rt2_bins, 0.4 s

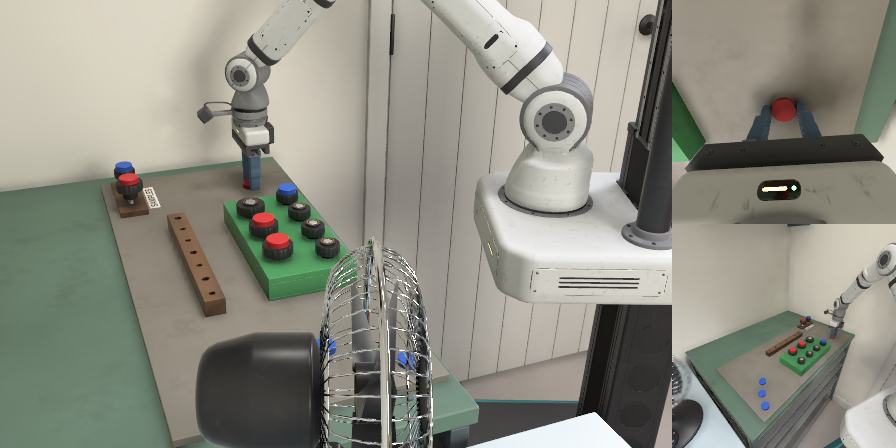R 607 -172 27, 1 0 -100, 37 -93 0, 37. Camera 423 1285 658, 1 -89 -45, -100 -1 1

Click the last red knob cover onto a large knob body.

0 128 128 130 128 128 128 202
